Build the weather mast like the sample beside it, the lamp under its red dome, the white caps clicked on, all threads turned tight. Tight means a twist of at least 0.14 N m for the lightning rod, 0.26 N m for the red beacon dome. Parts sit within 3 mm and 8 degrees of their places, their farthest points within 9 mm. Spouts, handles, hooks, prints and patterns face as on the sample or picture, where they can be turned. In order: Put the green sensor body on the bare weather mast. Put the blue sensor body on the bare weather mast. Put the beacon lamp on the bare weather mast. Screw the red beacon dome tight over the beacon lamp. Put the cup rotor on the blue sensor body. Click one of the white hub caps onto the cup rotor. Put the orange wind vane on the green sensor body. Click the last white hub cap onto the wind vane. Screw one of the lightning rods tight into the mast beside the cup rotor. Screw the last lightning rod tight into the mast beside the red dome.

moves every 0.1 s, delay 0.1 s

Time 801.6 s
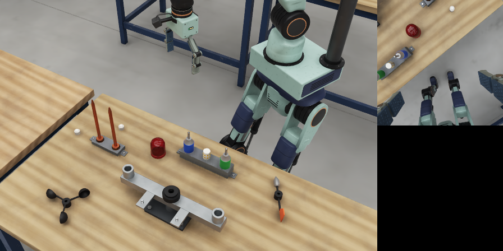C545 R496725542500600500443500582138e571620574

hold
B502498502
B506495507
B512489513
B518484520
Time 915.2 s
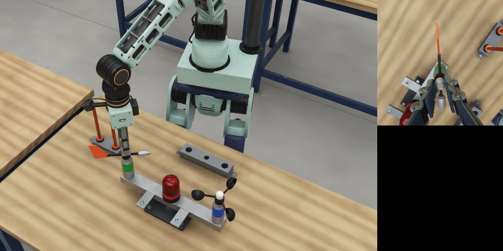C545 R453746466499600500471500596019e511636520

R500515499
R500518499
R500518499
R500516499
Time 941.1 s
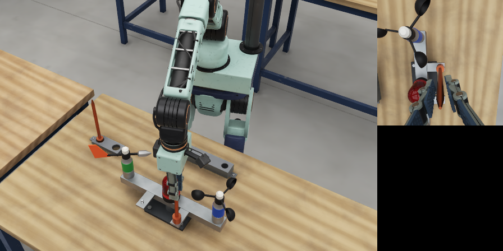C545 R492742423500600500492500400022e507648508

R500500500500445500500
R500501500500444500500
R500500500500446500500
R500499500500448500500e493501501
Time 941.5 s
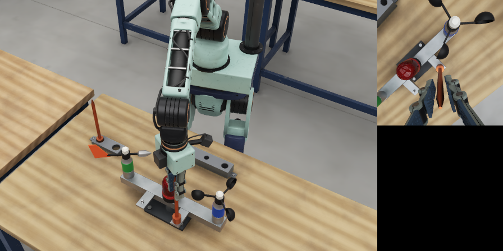C545 R492742423500600500568500427022e501648508

R500500500500454500500
R500500500500466500500
R499500500500484500500
R500500500500496500500
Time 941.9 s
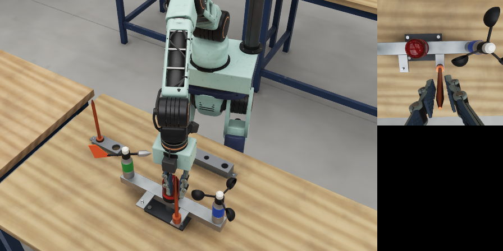C545 R492742423500600500598500478022e499649509

hold
hold
R500500500500500500478
hold
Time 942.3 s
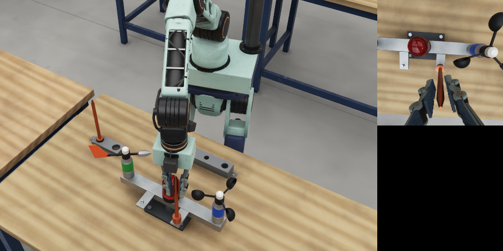C545 R492742423500600500598500479022e499649509

hold
hold
hold
hold
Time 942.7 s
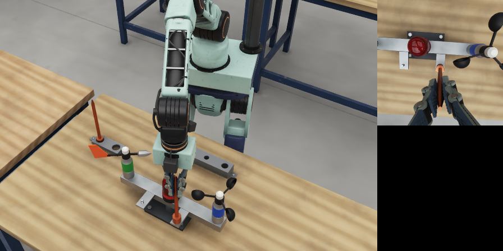C545 R492742423500600500598500479011e499649509

R500500500500506500500
R500500500500521500500
R500500500500535500500
R500500500500546500500
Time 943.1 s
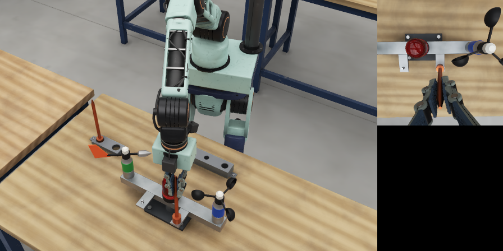C545 R492742423500600500591500459010e501648508

R500500500500553500500
R500500500500555500500
R500500500500555500500
R500501500500555500500
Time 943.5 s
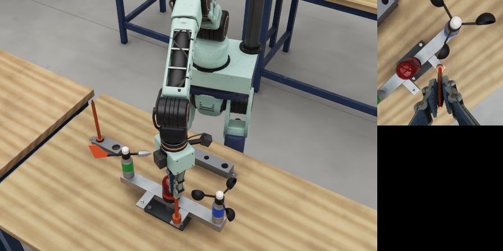C545 R492742423500600500536500407010e505648508

R500501500500556500500
R500501500501555500500
R500501500501555500500
R500501500501555500500
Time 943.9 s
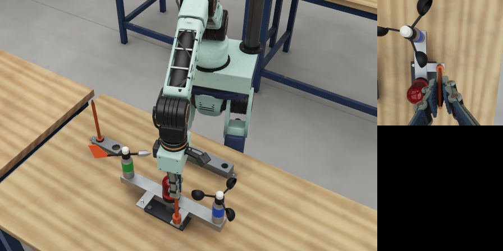C545 R492742423500600500454500411010e510648507

R500501501500556500500e515501497
R500501501500556500500
R500501500501556500500
R500501500501555500500
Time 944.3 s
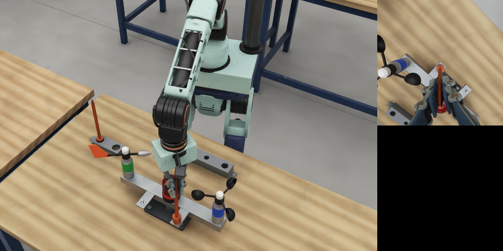C545 R492742423500600499403500475010e516648506

R500501501501555500500
R500501501501555500500
R500502501501555500500
R500502501501555500500
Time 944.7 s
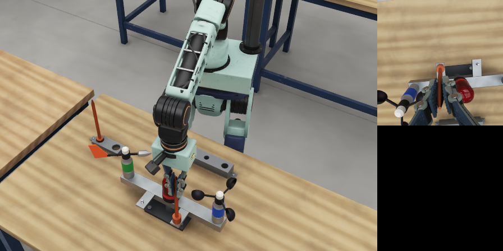C545 R492742423500600500416500554010e520650504

R500502501501556500500
R500502501501555500500e514505496
R500502501501555500500
R500502501501555500500
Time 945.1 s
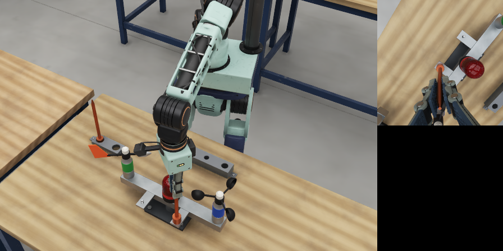C545 R492742423500600499485501599010e526651503

R500502501501555500500
R500502500501555500500
R500502500501555500500
R500502500501556500500
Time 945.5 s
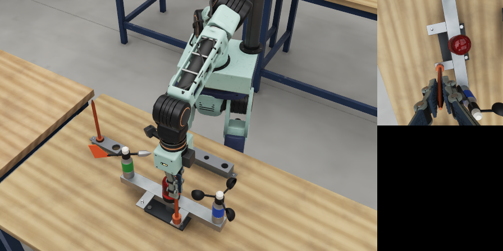C545 R492742423500600499563500578011e530654501

R500502501501550500500e512509496
R500502500501535500500
R500502500501523500500
R500502500500519500500
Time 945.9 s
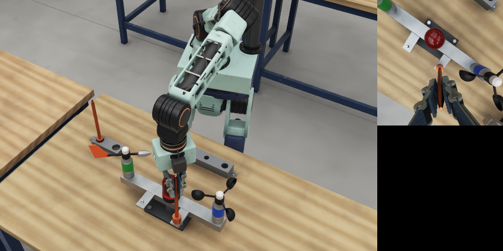C545 R492742423500600500597500525011e533657500

R500502500500518500500
R500502500500519500500
R500502500501522500500
R500502501501528500500
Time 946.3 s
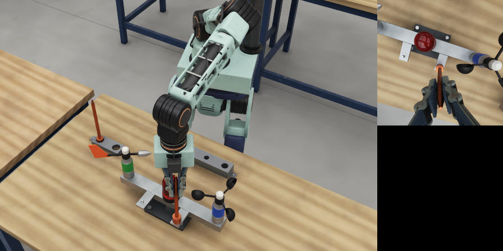C545 R492742423500600499600500496011e535658499

R500502501501528500500
R500502501500517500500
hold
hold
